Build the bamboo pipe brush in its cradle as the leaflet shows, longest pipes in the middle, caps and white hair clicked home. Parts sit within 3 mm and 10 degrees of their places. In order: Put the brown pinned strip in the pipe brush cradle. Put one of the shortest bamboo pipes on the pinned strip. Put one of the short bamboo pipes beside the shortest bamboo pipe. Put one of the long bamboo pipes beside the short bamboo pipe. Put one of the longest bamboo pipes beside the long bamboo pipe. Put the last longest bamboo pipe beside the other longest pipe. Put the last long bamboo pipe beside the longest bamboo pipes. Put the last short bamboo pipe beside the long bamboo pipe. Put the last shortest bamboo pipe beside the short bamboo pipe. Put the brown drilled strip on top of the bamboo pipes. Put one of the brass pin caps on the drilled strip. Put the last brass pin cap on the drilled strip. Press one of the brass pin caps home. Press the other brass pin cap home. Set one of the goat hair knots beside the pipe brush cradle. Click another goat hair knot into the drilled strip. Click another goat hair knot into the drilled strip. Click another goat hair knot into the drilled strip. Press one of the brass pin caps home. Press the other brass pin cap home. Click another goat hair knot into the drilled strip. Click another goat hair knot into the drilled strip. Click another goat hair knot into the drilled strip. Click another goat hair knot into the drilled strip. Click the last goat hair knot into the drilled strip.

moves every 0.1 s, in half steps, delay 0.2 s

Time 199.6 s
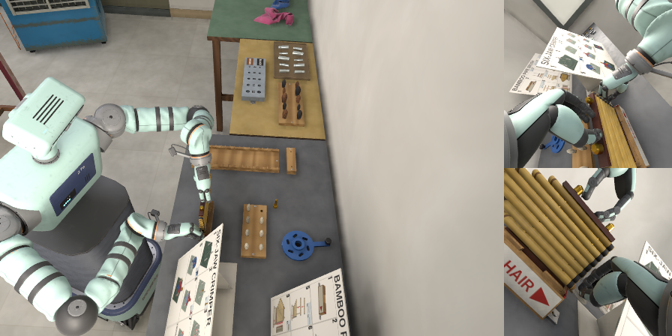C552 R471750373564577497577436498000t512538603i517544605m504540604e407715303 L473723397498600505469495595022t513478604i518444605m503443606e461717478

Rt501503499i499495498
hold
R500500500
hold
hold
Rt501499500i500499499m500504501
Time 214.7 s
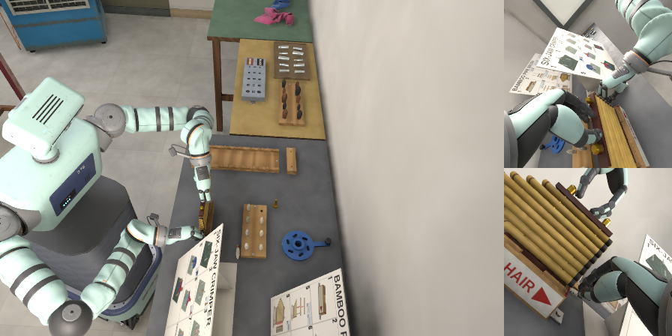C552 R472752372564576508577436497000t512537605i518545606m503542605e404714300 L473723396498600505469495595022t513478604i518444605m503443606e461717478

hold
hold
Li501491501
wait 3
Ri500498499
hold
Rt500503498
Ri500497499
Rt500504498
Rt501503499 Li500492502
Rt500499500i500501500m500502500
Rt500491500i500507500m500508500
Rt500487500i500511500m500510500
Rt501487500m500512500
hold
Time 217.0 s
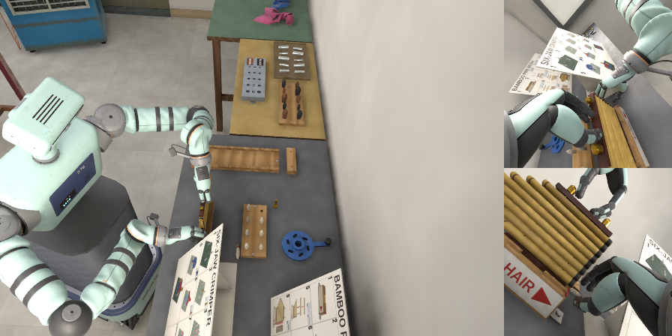C552 R472751372564576508577436497021t513522604i518556605m503556605e404714300 L473723396498600505469495595022t513478604i518444605m503443606e461717478

R444440461e462458455 L536458517488486516500i500506499
R441440447501500503500e444448442 L549474523483480520500i499507498
R444450435499498506500e428440437 L556488527479478522500
R456464431495496516500e420430444 L559494527479478522500
R466478430493494526500e414426452 L559496527482478522500
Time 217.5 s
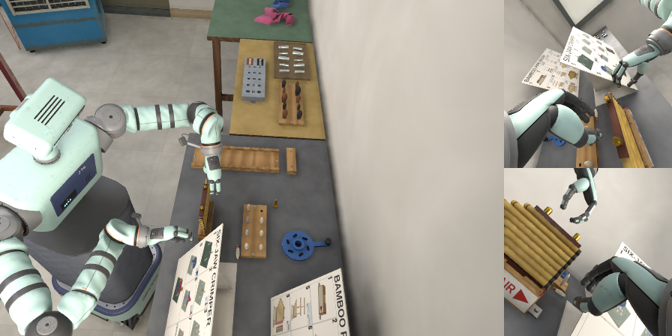C552 R460739364564577508577436497021t513522604i518556605m503556605e396705290 L481715399487599497461497592023t513478604i518442606m503443606e461713480

R475490438494492534500e422434466 L556496527482478522500
R480498448492492535500e439444481 L554496526482478522500
R484498450492492535500e448448489 L557494526480478521500
R484500450492492535500e454456495 L556496527480478521500
R484500450494492534500e462466498 L554502526482478522500
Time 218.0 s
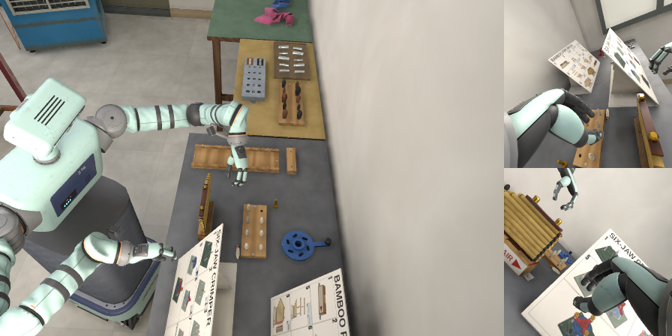C552 R450734347543590507590456505021t513522604i518556605m503556605e375687279 L497713406468591474442502582022t513478604i517444605m503443606e460717483

R485498451492492533500e471468501 L553510525482478522500
R486500454492492533500 L546540521482480522500
R487502457493494531500 L538572519484482518500
R489500468494496522500 L522592511488486512500
R492498479495496516500 L506600506491490506500
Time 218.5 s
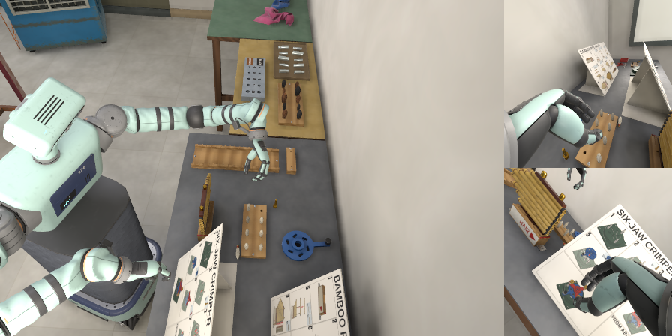C552 R445735333513599503598487515021t513522604i518556605m503556605e364677279 L511717412456576451427502568022t513478604i517444605m503443606e459721482

R495498490 L498598503494492506500
L497592501497494505500
L497572501498498503500
L497548501499498502500
R497498501 L497522501
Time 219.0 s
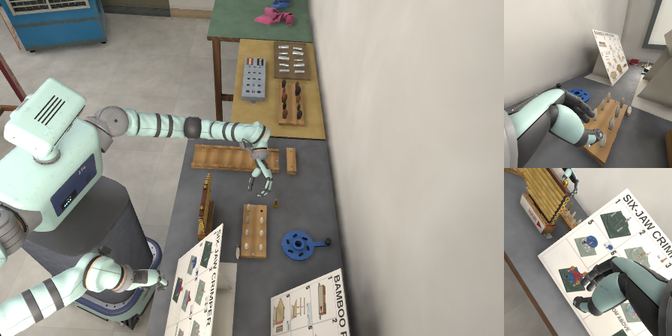C552 R444736328500600500598500518021t513522604i518556605m503556605e363675279 L515743413455568442421500561022t513478604i517444605m503443606e453737484

L496504500
hold
L498496499
hold
hold
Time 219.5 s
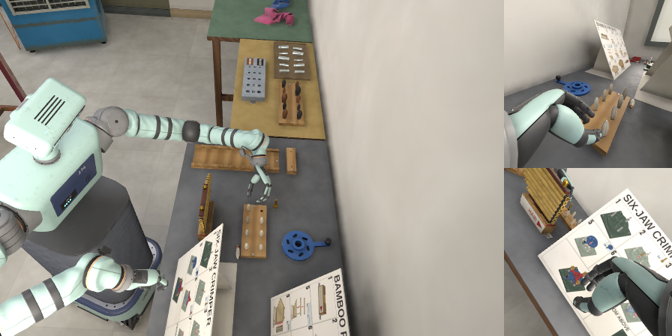C552 R443736328500600500598500518021t513522604i518556605m503556605e363675279 L515750413455567441420500560022t513478604i517444605m503443606e451740483

L497496498
R496498502
hold
hold
hold
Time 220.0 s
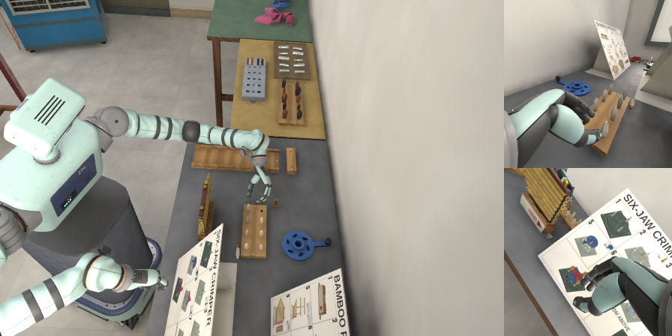C552 R443736328500600500598500517021t513522604i518556605m503556605e363675279 L515750413455567441420500560022t513478604i517444605m503443606e451740483

L488510488498500499500
L480522476497500501500
L478524475
L482520480e491522485
L488510488
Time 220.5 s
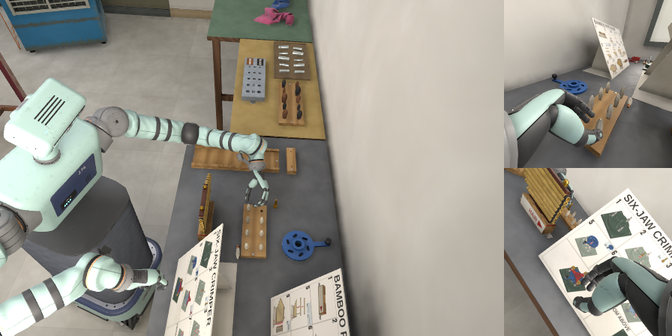C552 R443736328500600500598500517021t513522604i518556605m503556605e363675279 L512753410455566440420500560022t513478604i517444605m503443606e450742483

hold
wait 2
Lt500496500i500504500m501506499
hold
Li500504500m500505500
Lt500496500i500504500m500504500
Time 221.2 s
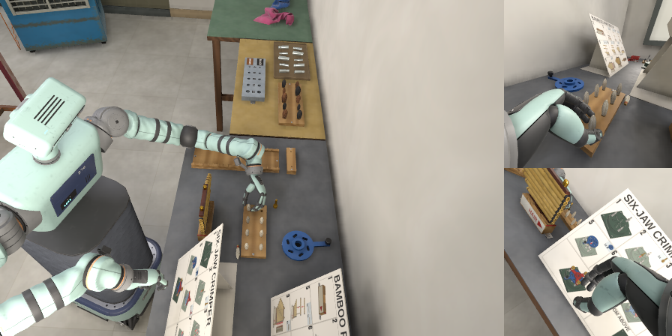C552 R443736328500600500598500517021t513522604i518556605m503556605e363675279 L511756407455566440420500560020t513477604i517444605m503444605e449745481

Li500504500m500504500
Lt500496500i500504500m500505500
Lt500496500i500505500m500503500
Lt500501500i500505500m500499500
Lt500497499i500501499m500502499
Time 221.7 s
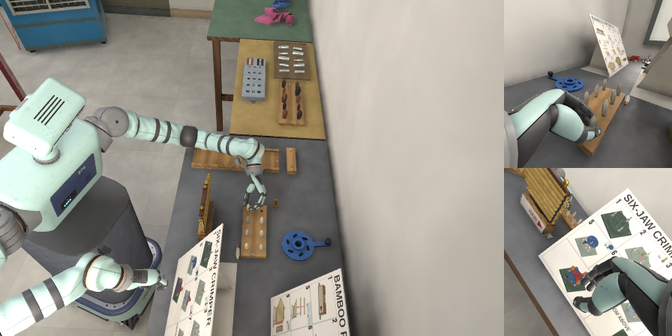C552 R443736328500600500598500517021t513522604i518556605m503556605e363675279 L511756408455566440420500560009t513473604i517450605m504451605e449745481

Lt501492497i500503498m500503498
Lt501487496i500505497m500505498
Lt501491498i500504499m500503499
L497484501i500504499
L497462501
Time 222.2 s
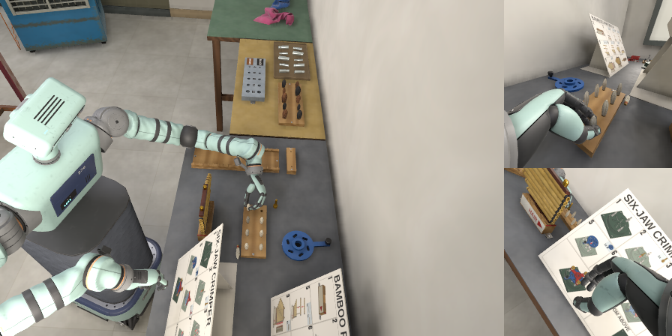C552 R443736328500600500598500517021t513522604i518556605m503556605e363675279 L511756408455566440420500560007t513471604i518452605m503452605e449745481

L495436497504498498500
L491412492510496495500
L485398486517494492500
L480392483523492489500t500491497i499506498m501505498
L477392481529492487500t500489496i499507497
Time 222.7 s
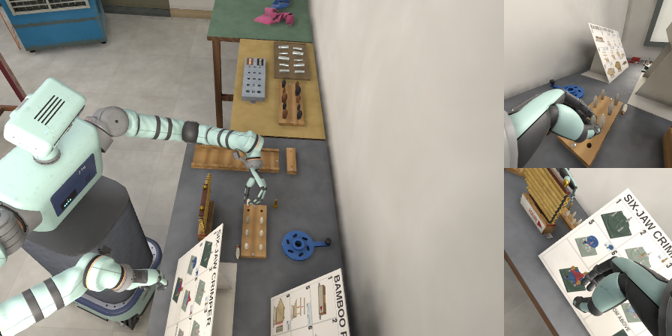C552 R443736328500600500598500517021t513522604i518556605m503556605e363675279 L510743407457569442419499559006t513471604i518452605m503452605e452739484

L471396478530490486500e533416485
L464406475530490486500
L451420472530490486500
L438436471532490487500
R497496501 L427454470532490487500
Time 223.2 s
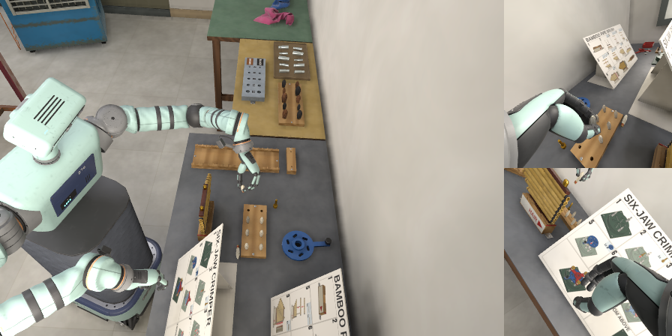C552 R443736328500600500598500517021t513522604i518556605m503556605e363675279 L503717402472587460414495551006t513471604i517453605m504452605e459717483

L417470468530490486500
L408482467530490486500
L403490467532490487500
L403494467532490487500
L403502467532490487500
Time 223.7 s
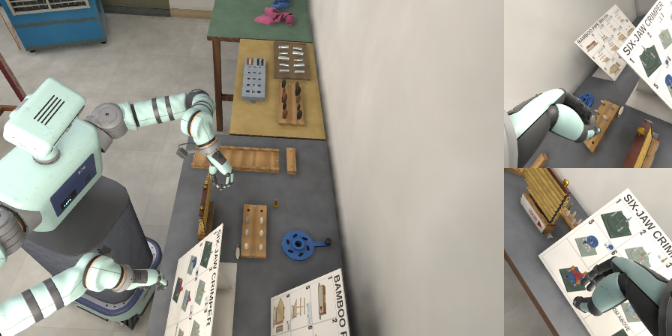C552 R443736328500600500598500518021t513522604i518556605m503556605e363675279 L483707394488598485408495540006t513471604i517453605m504452605e462696477

L406516466532490487500
L419538471528490489500e491444415
L439566481524492491500e496478422
L461586490519494493500e503510438
L482596498510496495500e512540458
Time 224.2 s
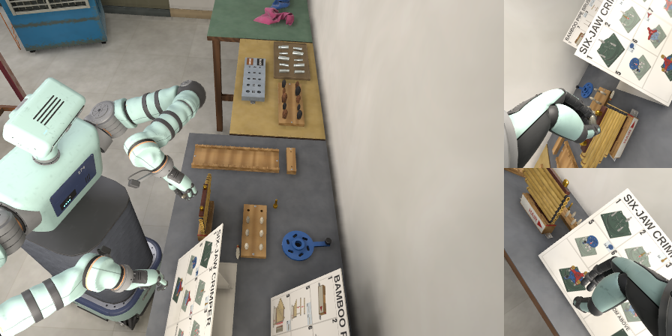C552 R443736328500600500598500518021t513522604i518556605m503556605e363675279 L459711386502599514404498529006t513471604i517453605m504452605e460674457

L493602503507498497500e518562471
L498604503505498499500e517570475
L498600503505498499500t500490497i500505499e513574475
L498596503504498498500t500489496i500506498e509576477
L496584502504500498500e506570483
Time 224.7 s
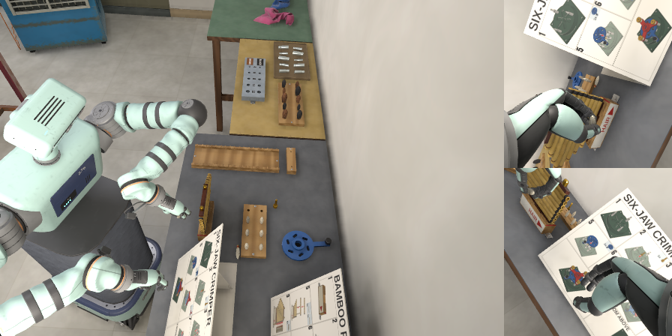C552 R443736328500600500598500517021t513522604i518556605m503556605e363675279 L454739385506596526403499525006t513471604i517453605m504452605e462683445

L497566501e503558488
L497544498501500498500e501542491
L497528498
L497516498t500493498i499503499m500504498
hold
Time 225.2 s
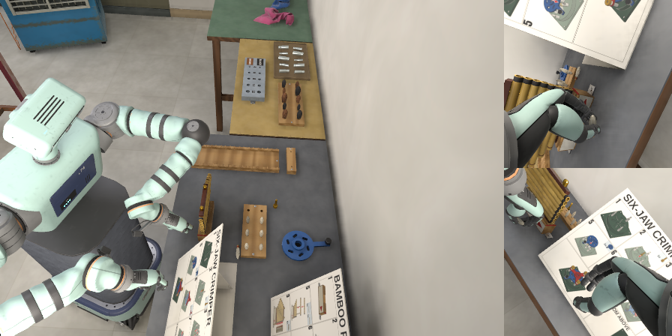C552 R443736328500600500598500517021t513522604i518556605m503556605e363675279 L454760385508595530403500524006t513471604i518453605m504452605e464698440

L499500502
hold
hold
Rt500499500i500502500m500502500 Lt500496499i500502499m500502499
Lt499500500i501500500m500500501
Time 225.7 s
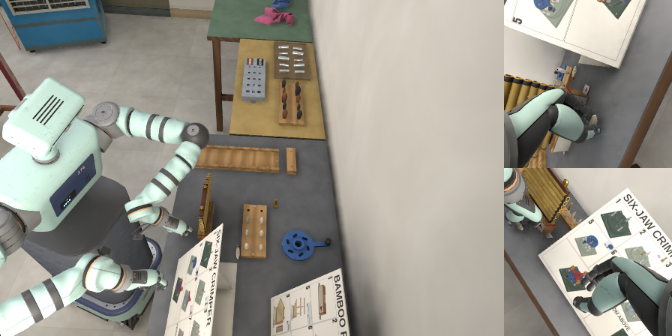C552 R443736328500600500598500517021t513522604i518556605m503556605e363675279 L454762384508595530403500524006t513471604i517452605m504452605e464701439

Lt500501500i500499500m500499500
Lt500502500i500498500m500498500
Lt500502500i499498500m500497500
Lt500502500i500497500m500497500
Lt500504500i500494500m500494500
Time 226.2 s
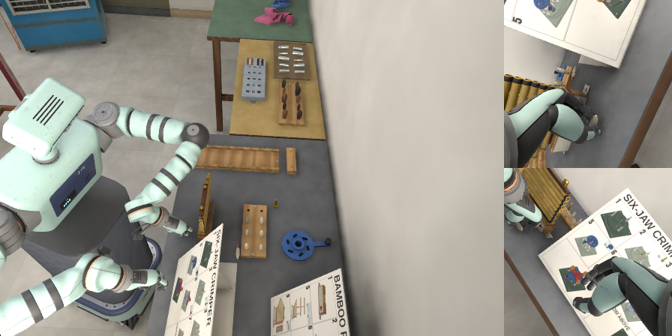C552 R443736328500600500598500518024t513522604i518558605m503558605e363675279 L454762384508595530403500524010t513473605i518451605m504451605e464701439

Lt500503500
Lm500496500
hold
L499486502
L499464502
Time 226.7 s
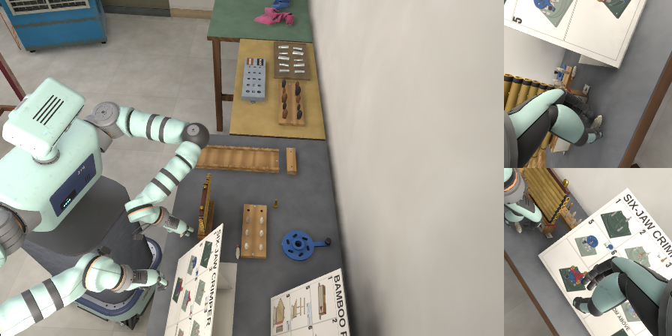C552 R443736328500600500598500517024t513522604i518558605m503558605e363675279 L454762384508595530403500524020t513477605i517445605m504445605e464701439

L499438506499504502500
L501418510497514505500e503464537
R499498513500502500500 L503408514496522507500e507478558
R503504533500506500500 L505408519493528507500e504486566
R509510555500512500500 L505410522492534509500e503496572
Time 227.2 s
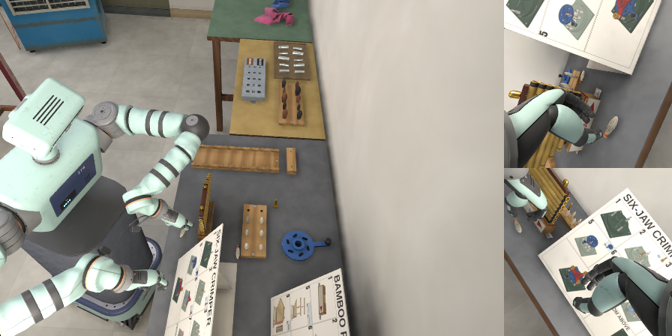C552 R443736328500600500598499518024t513522604i518558605m503558605e363675279 L454751385508596528404499529020t513477605i517444605m504444605e464693444

R512516576502518501500 L505412522494534510500e500504568
R516516589502520501500 L508416521495534509500
R515518594501520498500 L509422520495534509500
R513520594501522498500 L515436518494534510500
R514520595503522499500 L523452516494534510500
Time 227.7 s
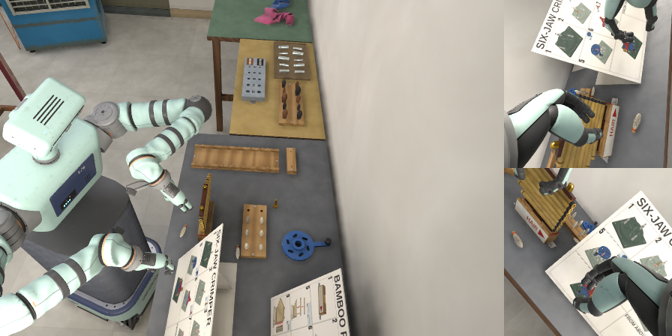C552 R446739344499600501600500505024t513521604i518558605m503558605e379673286 L456727389507598520418494557021t513477605i517444605m504444605e464690462

R516520597503522499500e587492591 L528468515494534510500e501554533
R514520595503522499500 L534482514492534509500
R513518590501522498500 L537492513493534507500
R512518584501520498500 L538492511495534509500
R508522564503514499500 L536496510495532509500
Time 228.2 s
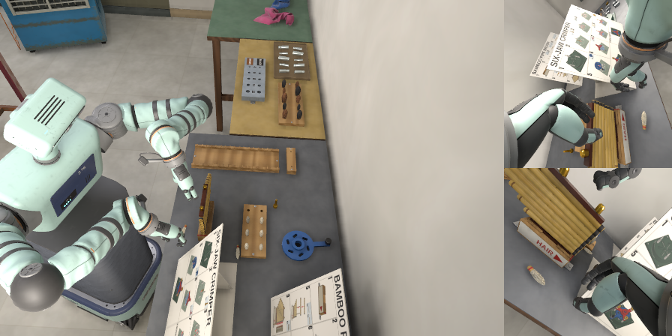C552 R451746370500600503599500484024t513521604i518558605m503558605e404671308 L463715393503599512441492581021t513477605i517444605m504444605e464700473

R502524534503508499500 L533500511493530507500
R498520511 L525510506495524504500
R497508501 L510524499499512502500
L501530498e495536497
L496524500500500500500
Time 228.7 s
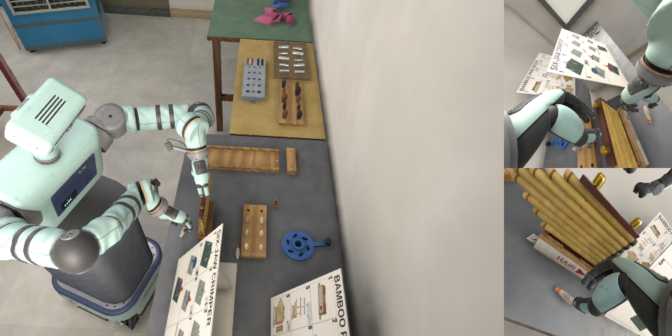C552 R454753384500600504596501472024t513521604i518558605m503558605e413674325 L472716396498600506468493594021t513477605i517444605m504444605e463711476

L496518500
L497514501
R498498499 L498510499
L497510498
L498510499
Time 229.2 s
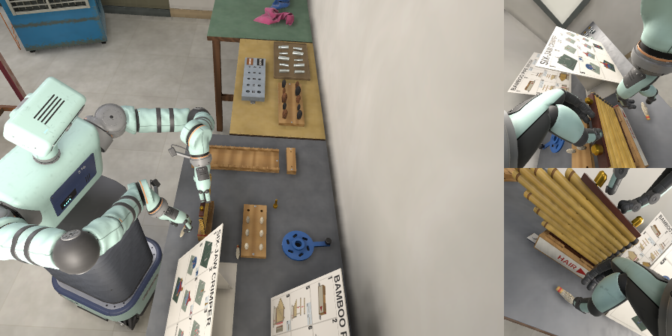C552 R454753385501600504596500473024t513521604i518558605m503558605e414674325 L473723396498600506469493595021t513477605i517444605m504444605e461718476

L500510500i501497501
hold
L499510502i501496502
Li500495502
Li500494502
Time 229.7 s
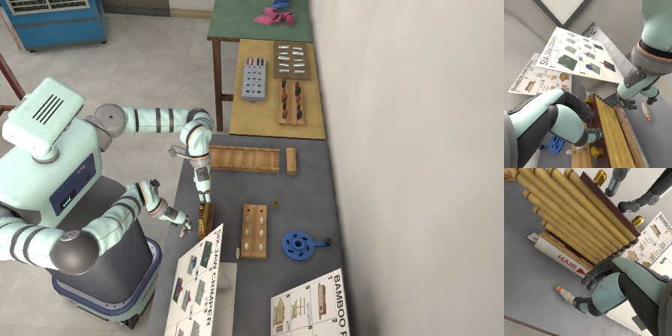C552 R453753384501600504596500473024t513521604i518558605m503558605e414674325 L473723396498600505469494595019t513477605i518447604m504444605e461718476

hold
R501496498 Li500493502
Li501492502
Li501492503
hold
Li501491503
R500500500
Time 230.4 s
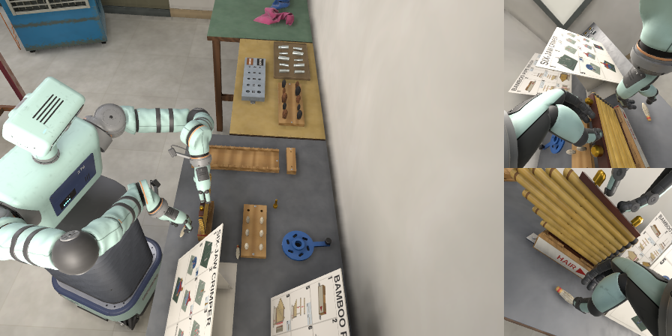C552 R454753384501600504596500473024t513521604i518558605m503558605e414674325 L473723396498600505469495595019t513477605i518446605m504444605e461718476

R498512499 Li501490502
R497526501
R497532501498498499500
R498534499 Li500489501
R498530499
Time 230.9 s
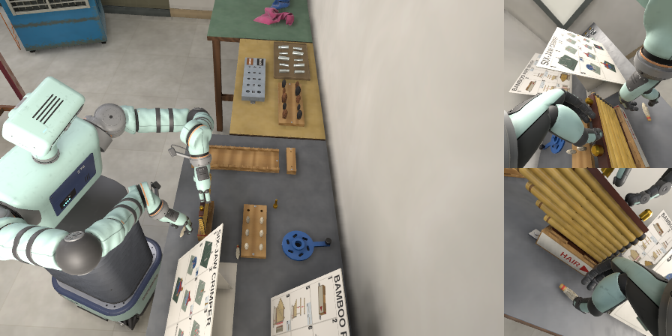C552 R453757385501600504596500473024t513521604i518558605m503558605e415676326 L473723396498600505469495595020t513477605i518446606m504444605e461718477

R498520499
R500510500 Li501489502
Li501489502
R498498499
Li501488502
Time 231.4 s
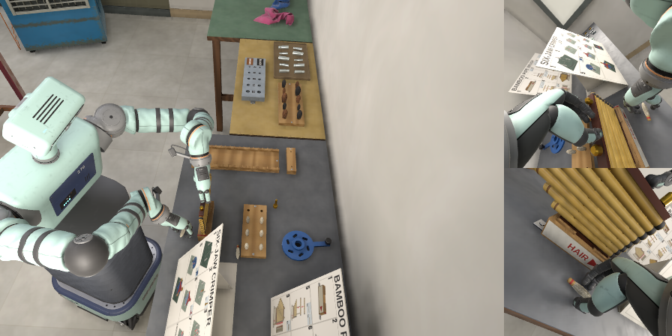C552 R453763385501600503596500474024t513521604i518558605m503558605e417682327 L473723396498600505469495595020t513477605i517445605m504444605e461718477

Rt500502500i499497500m500498500
Rt500504500i500495500m500496500
hold
Rt500503501i500495500m500496501
Rt500503501i500495500m500496501 Li501488502
Rt499503500i500495500m500495500
Rt499505500i500494500m500494500
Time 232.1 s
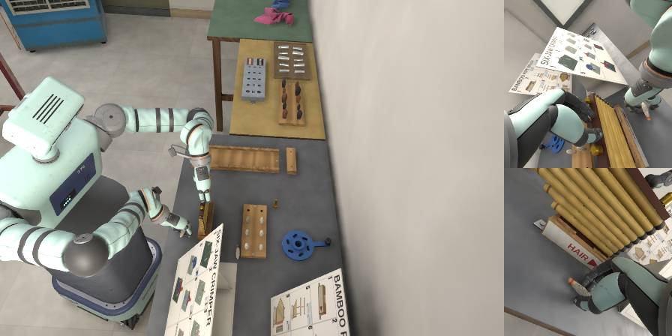C552 R453763385501600503596500474016t513525604i518553605m503554605e416681327 L473723396498600505469495595020t513477605i518445605m504444605e461718477

Rt500506500i500494500m500494500
Rt500501500i500499500m500495500 Li501487502
Rt500504498i499496498m501499499
Rt501509496i499494497m501498498
Rt501514495i499491497m501498498
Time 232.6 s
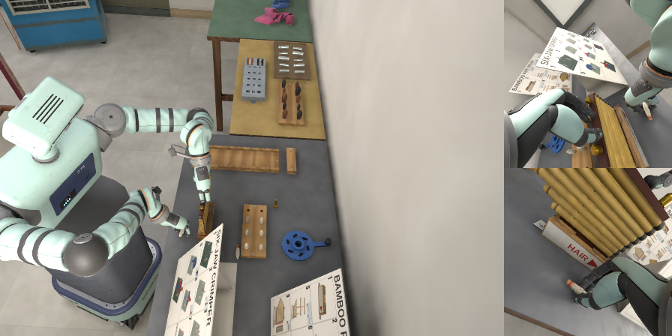C552 R453763385501600503596500474008t513527606i518548606m503548606e416681326 L473723396498600505469495595020t513477605i518444605m504444605e461718477

R501496498t501515495m500497498
R500478496t501514496
R501456491
R506440471i499491496
R511432451501498498500 Li501487502
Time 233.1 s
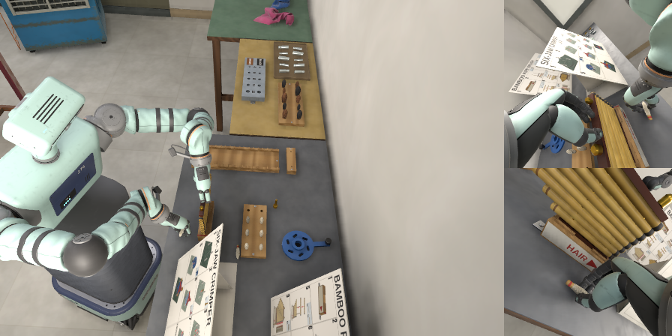C552 R453761384501600503596500474007t512528604i518548606m504548605e416680326 L473723396498600505469495595020t513477605i518444605m504444605e461718477

R516442444500496488500 Li501487502
R514458450499494478500
R514478466498490473500
R511492481498488468500
R512500488499488467500
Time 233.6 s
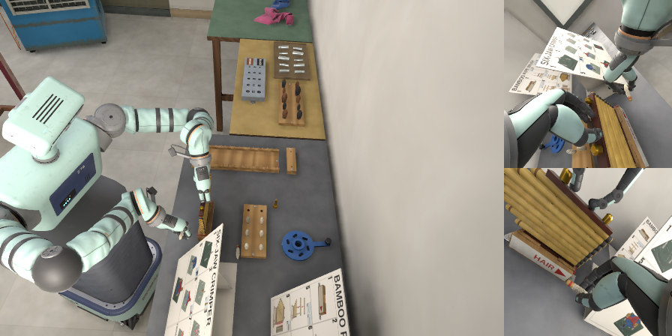C552 R457746373510599503597491476007t512529604i517548605m503548605e408672314 L473723396498600505469495595021t513477605i518444605m504444605e461718477

R512500488499490467500
R509502489499490467500e500532481
R509502489499488467500e498532480 Li501486502
R511502490498488466500e500538481
R512504488499490467500
